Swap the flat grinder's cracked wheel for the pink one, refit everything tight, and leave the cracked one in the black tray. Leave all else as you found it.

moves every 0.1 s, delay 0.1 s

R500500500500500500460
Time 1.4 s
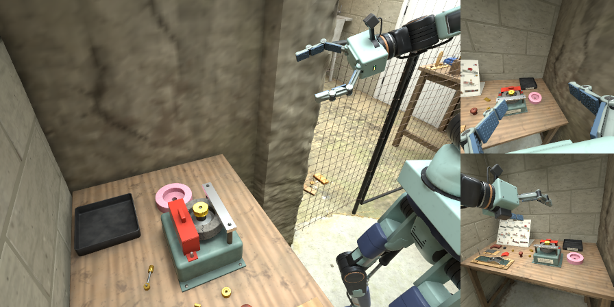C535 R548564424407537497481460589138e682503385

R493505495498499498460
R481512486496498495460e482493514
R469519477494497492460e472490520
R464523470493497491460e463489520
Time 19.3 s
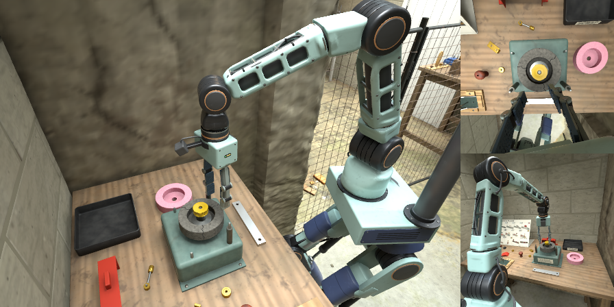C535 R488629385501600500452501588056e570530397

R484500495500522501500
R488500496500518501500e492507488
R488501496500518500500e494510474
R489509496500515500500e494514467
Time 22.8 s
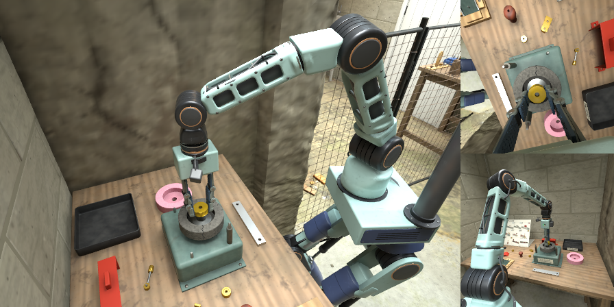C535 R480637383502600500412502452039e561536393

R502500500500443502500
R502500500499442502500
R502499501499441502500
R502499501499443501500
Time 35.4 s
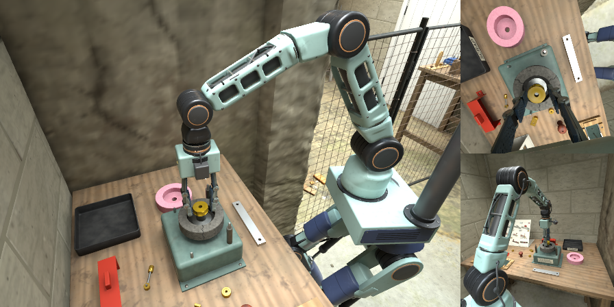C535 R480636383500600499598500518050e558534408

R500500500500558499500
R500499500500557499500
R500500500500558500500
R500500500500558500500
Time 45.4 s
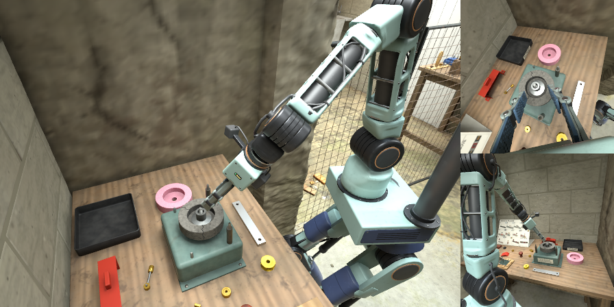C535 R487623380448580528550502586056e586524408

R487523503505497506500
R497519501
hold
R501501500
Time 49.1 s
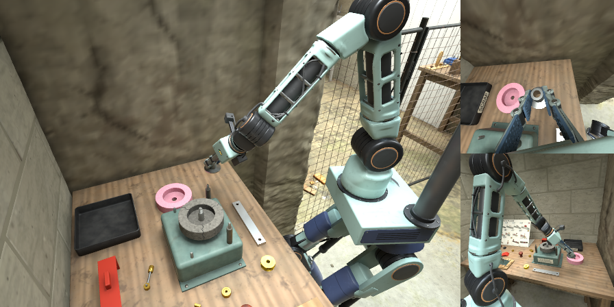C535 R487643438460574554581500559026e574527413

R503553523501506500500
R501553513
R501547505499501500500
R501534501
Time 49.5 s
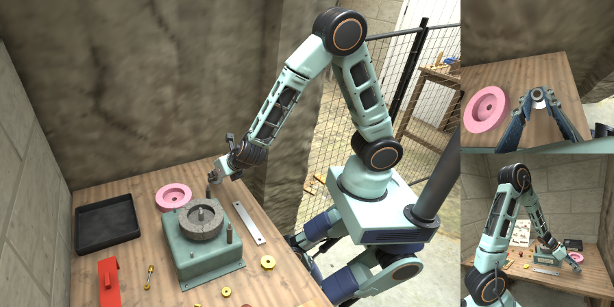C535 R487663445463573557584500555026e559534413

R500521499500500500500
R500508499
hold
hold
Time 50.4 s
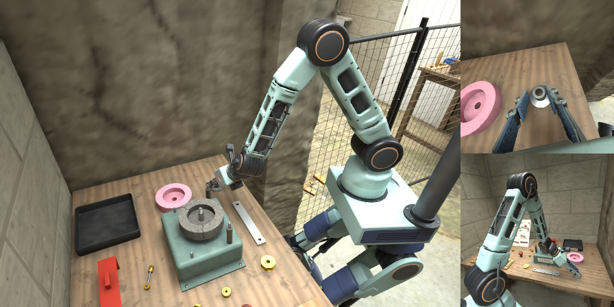C535 R487670445463573558584500554049e551539412

R499465498499499500540
R499453492500498500540
R498447483500496500540
R496452469500493500533
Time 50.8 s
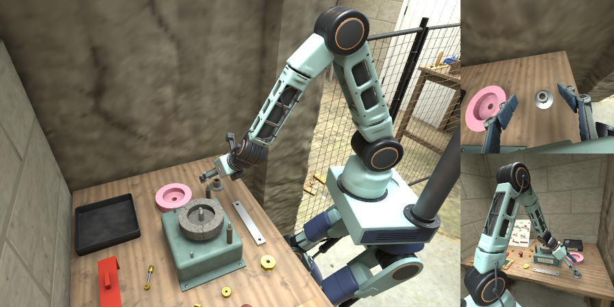C535 R487654443461573556583500556112e567530412

R494460457500490500500
R492473448500488500500
R492482443500487500500
R492487441501486500500
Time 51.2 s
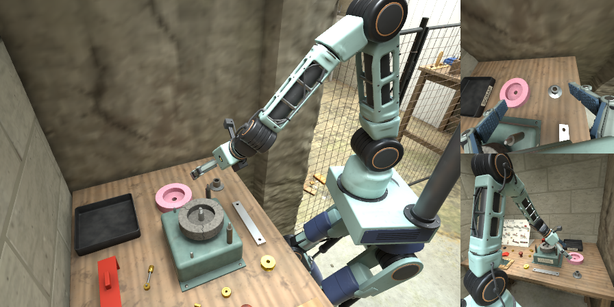C535 R485639426454573550574501567138e577526411

R492488441500486500500
R493488441500486500500
R493491442500486500500
R493506448500487500500
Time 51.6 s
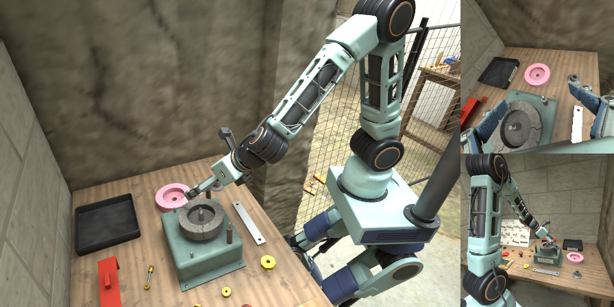C535 R481634401445573541559500581138e578526407

R495523461499490500500
R497532478
R499531494
R500525501
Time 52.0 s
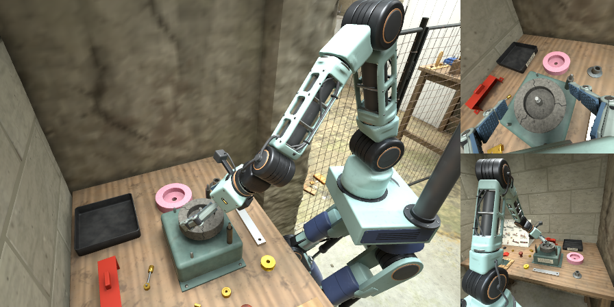C535 R479641383440573532547500588138e570529402

R500517501
R501509500
hold
R500500500
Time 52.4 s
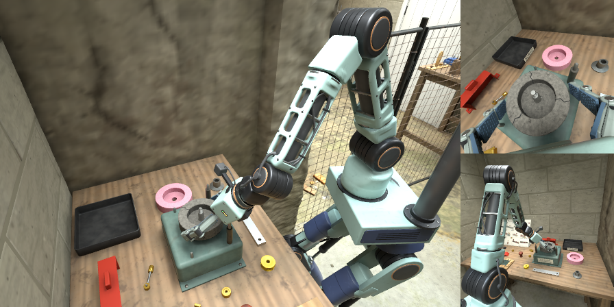C535 R478649383440573532547500588138e565532400

hold
hold
hold
R500500500500500500474
hold
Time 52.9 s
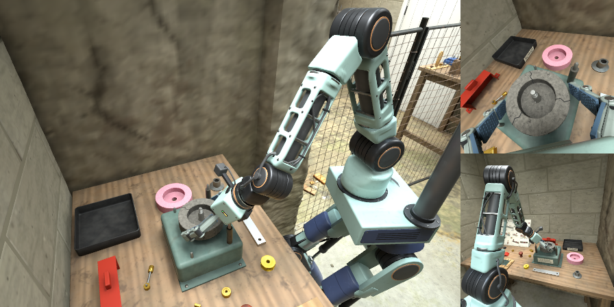C535 R478649383440573532547500588138e565532400

hold
hold
hold
hold
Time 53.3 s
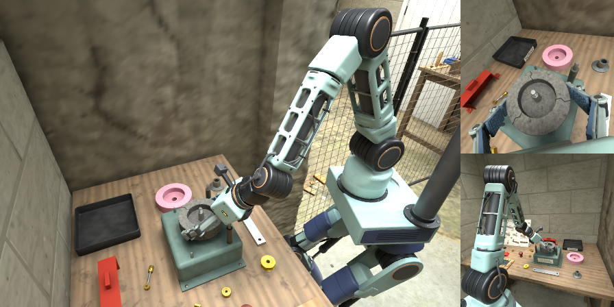C535 R478649383440573532547500588123e565532400

R500493501
R500479501
R499460500
R500446500
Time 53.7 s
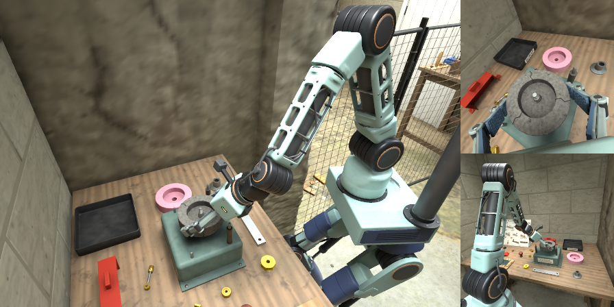C535 R478644383440574532547500588123e568531401

R488452502500499501500
R468474507500498501500
R452497510500498501500
R446510512500498501500
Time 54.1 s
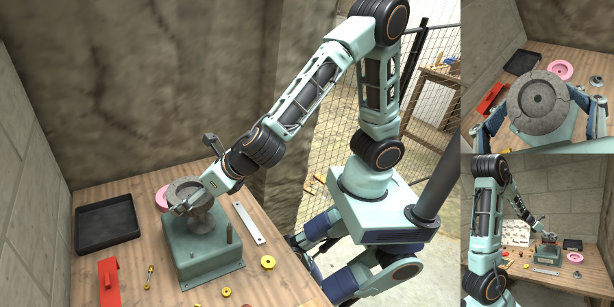C535 R469629385440574531545500589123e574528405

R448516511500497501500
R448517511500497501500
R447517511500497501500
R446517511500497501500
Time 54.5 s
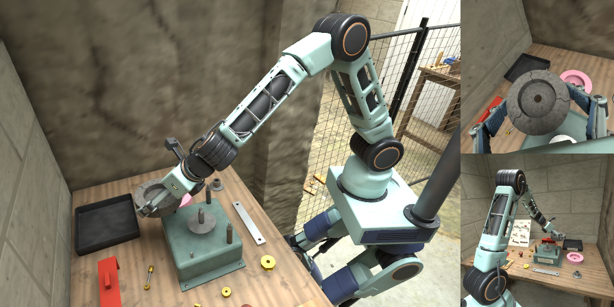C535 R446637391439574529542500591123e557535405

R447517511500497501500
R447516512500497502500e462533508
R448516511500497502500e464535509
R447516511499497501500
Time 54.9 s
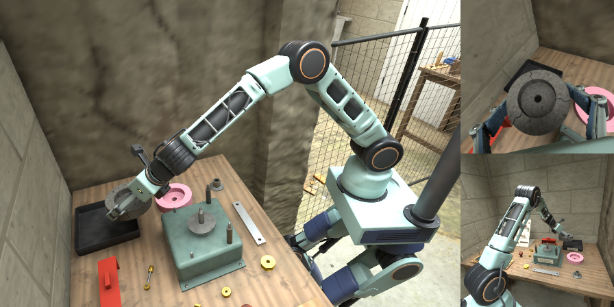C535 R423645397438574527539499592123e540549407

R447516510499497501500
R447516511500497502500
R459518508
R478522504
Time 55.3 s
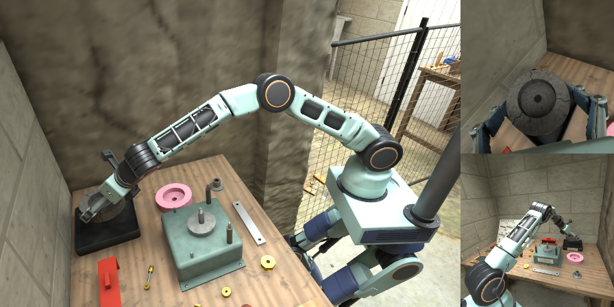C535 R399655403437574524536500593123e523573411

R492517500500499502500
R498507498
hold
hold
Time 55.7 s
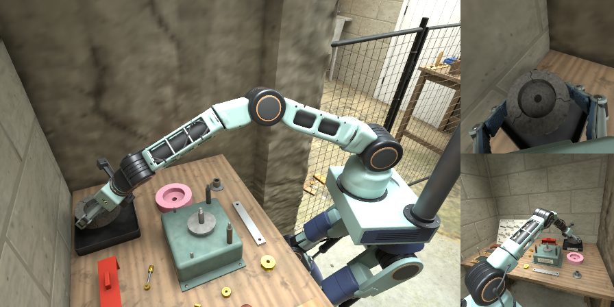C535 R397661403436573524535500594123e521577410

hold
R501498500
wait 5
R501497500
hold
R501497500
hold
hold
R503509500
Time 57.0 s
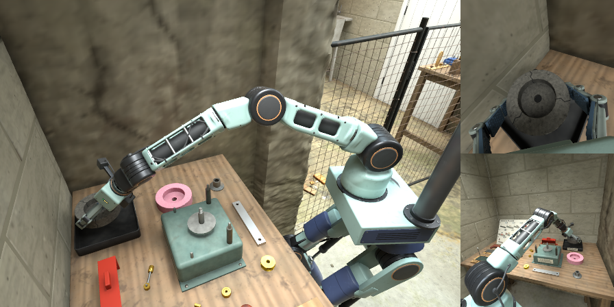C535 R397661403436573524535500594123e521577410

R505521500
R505527500
R503522500
R501515500
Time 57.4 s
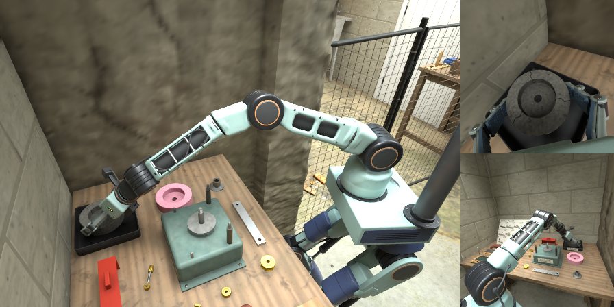C535 R399670403436573524535500594123e520579409

R501511500
R501504500
hold
R501501500
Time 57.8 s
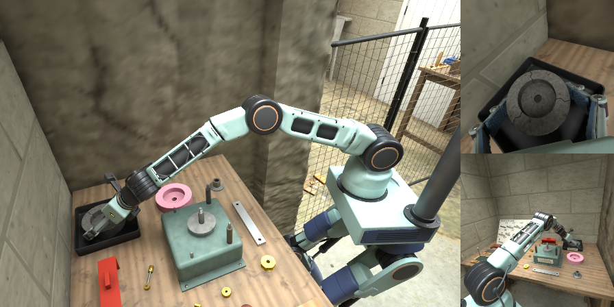C535 R399674403436573524535500594123e519582408

hold
R501502500500500500515
hold
R500500500
R500498500
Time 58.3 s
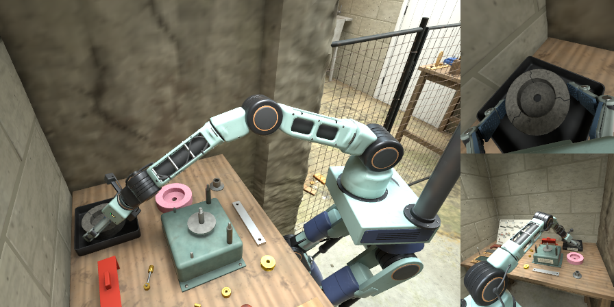C535 R399674403436573524535500594138e519582408

R500495500
R500484500
R502472501500499500500
R513468507500495500500
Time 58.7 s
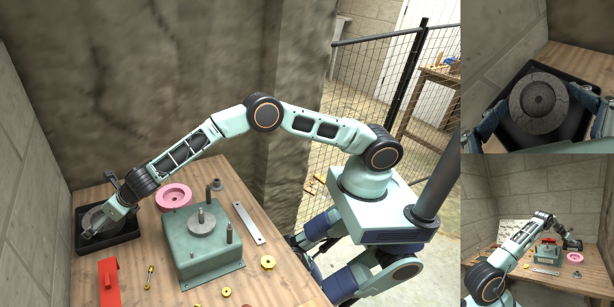C535 R399667403436573523534500594138e520578409

R526472514500489500500
R538481521500484500500
R546490524500481499500
R550495525500480499500e534459528
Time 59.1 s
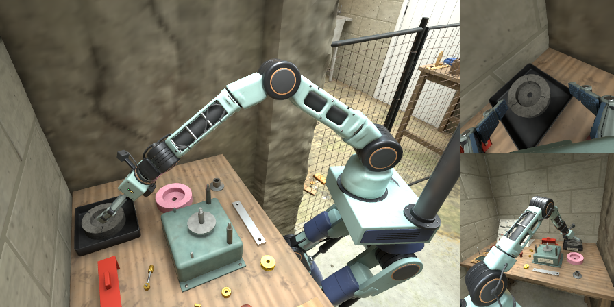C535 R411659409432572512517500599138e529562416

R551496525500479499500e533464514
R552497525500479499500e530469499
R550496523500480500500e527476505
R552499524500480499500e524482518
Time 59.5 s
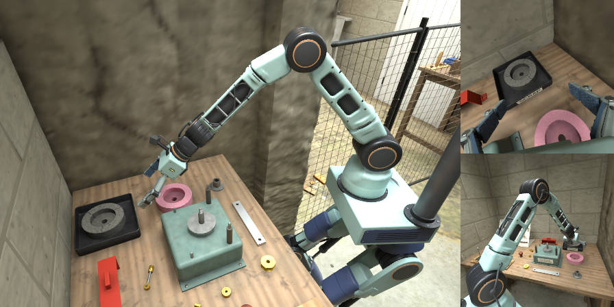C535 R433656420432573491486500599138e543546420

R548501525500481499500
R530512515500487499500
R512521505
R503518501
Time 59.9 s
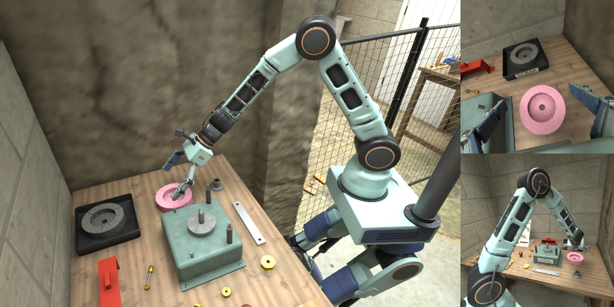C535 R449658428436573476464500593138e551540427

hold
hold
hold
hold
hold
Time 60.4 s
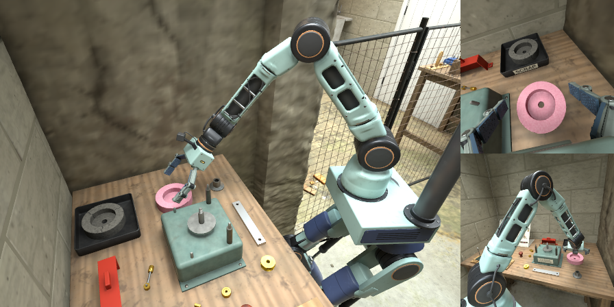C535 R450661428436573476464500593138e549542429

hold
R499501499
hold
R500501500
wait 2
R501511500
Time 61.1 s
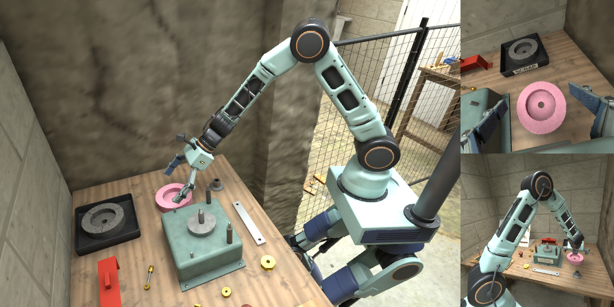C535 R449661428436573476464500593138e548542429

R501522501
R501526501
R501523501
R501518500
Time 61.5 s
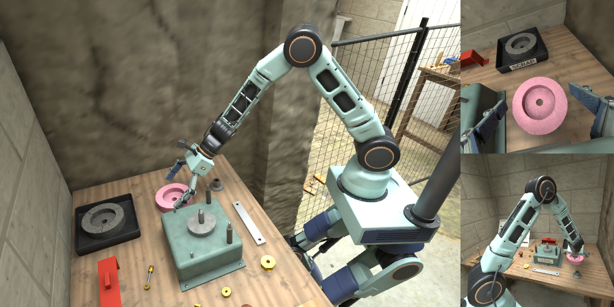C535 R450670428436573475464500593138e543547430

R500513500
R500507501
hold
R500500500
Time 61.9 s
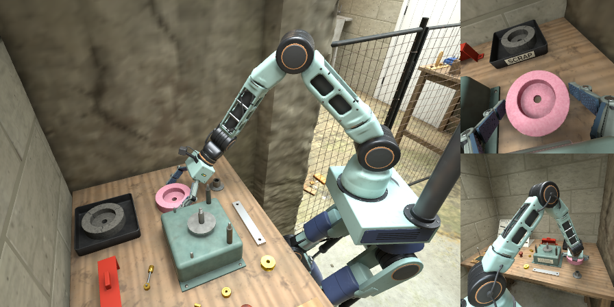C535 R450675428436573475464500593138e541550430

hold
R500500500500499500474
R500500500
hold
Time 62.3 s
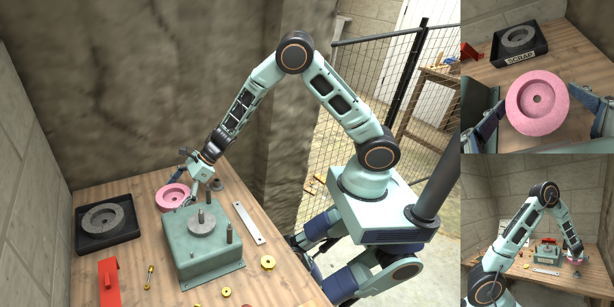C535 R450675428437573475463500593135e541550430

hold
hold
hold
R500497501
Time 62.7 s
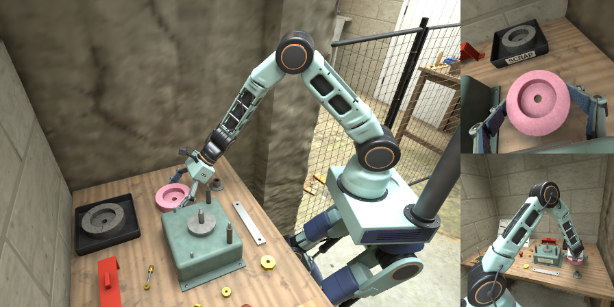C535 R450675428437573475463500593123e541550430

R500484501
R500467499500501500500
R503451495500502500500
R506443491500504500500
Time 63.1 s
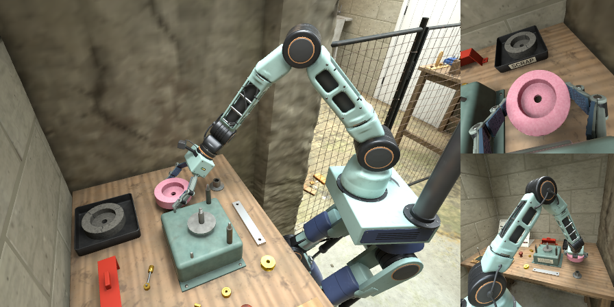C535 R450666428437573476465500594123e545546430

R509442486500507501500
R513447480500510501500
R515458476499511500500
R516467475499512500500
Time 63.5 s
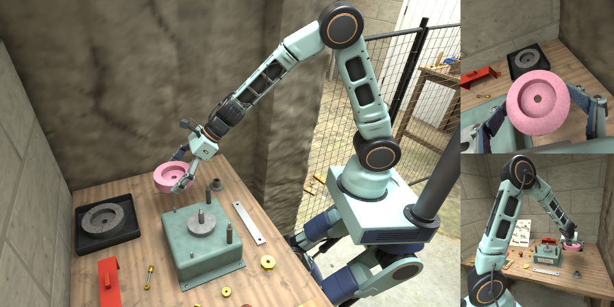C535 R454643421434573485477499597123e562532422

R515475478500512500500
R512483482500509500500
R508490487499506500500
R506495491499505499500
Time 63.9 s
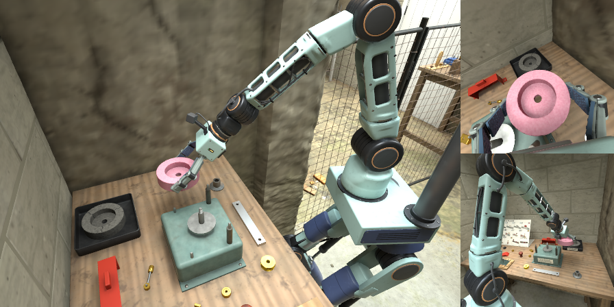C535 R460634412432573495492499600123e575527414

R507494491500505499500
R507494489500506500500
R507494491500506500500
R507496491500506500500
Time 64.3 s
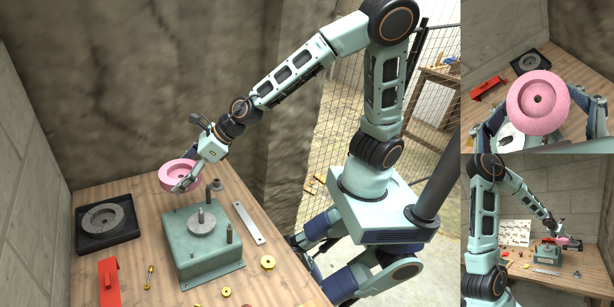C535 R462632408432573500500500600123e579526405

R507495490500506500500
R508495489500506500500
R509495487500507500500
R510495485500509500500
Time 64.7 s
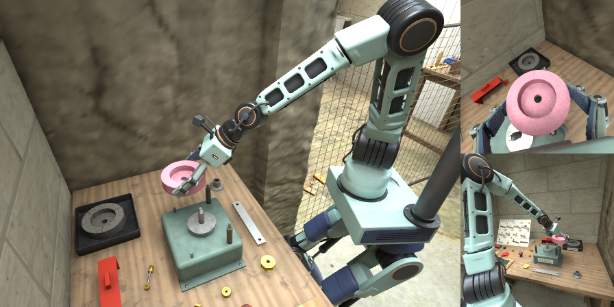C535 R465630404432573506509500600123e583527393

R511495483500510500500
R511494483500510500500
R511494483501510500500
R515495477501512500500
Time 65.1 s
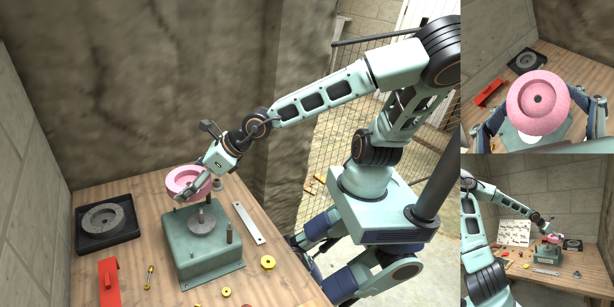C535 R471628395435574517526500597123e594537365

R519496470500516500500
R520499470500516501500
R513510481501511501500
R506518492501505500500
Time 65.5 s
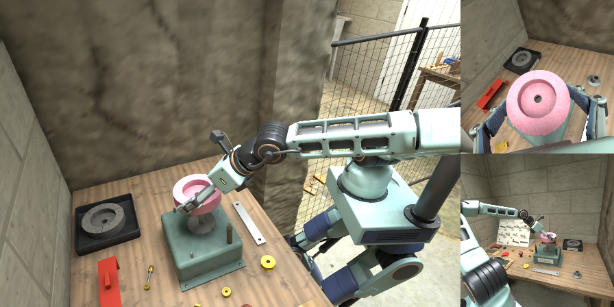C535 R477628384438573530544500590123e603555345

R502514499500502499500
hold
hold
hold
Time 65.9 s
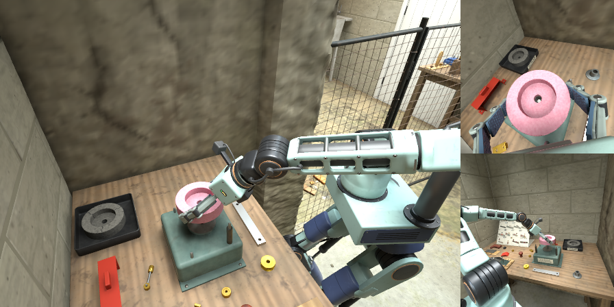C535 R478633383440573532547500588123e604562340

R501508499
R502518499
R501523500
R501522500
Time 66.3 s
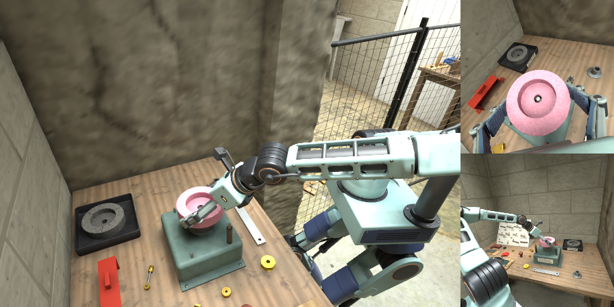C535 R478638383440573532547500588123e603563339

R501521500
R501518500
R501515500
R501511499
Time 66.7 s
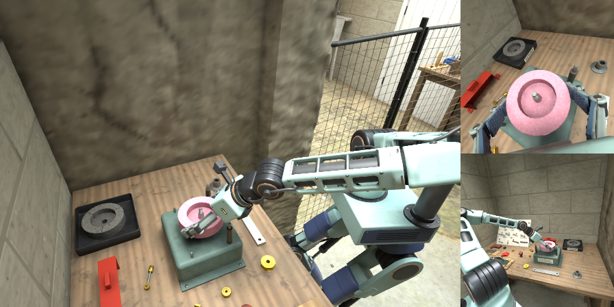C535 R478648383440573532547500589123e600565338

hold
R502504499499500500500
hold
hold
R501505500499500499515
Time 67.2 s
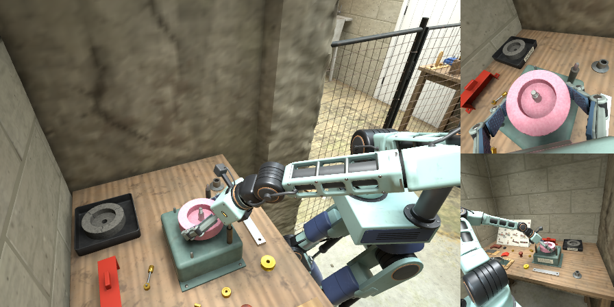C535 R478648383439573532546500589123e600565338

R501504500
R500501500
R501496500
R501484500
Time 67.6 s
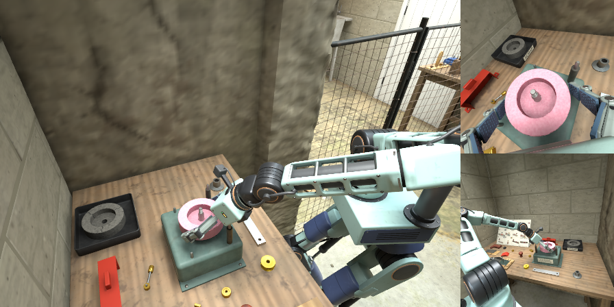C535 R478649383440573532546500589138e599565338

R501473502500501500500
R502471514500503500500
R503476529500507500500
R505489544500510500500e491495504
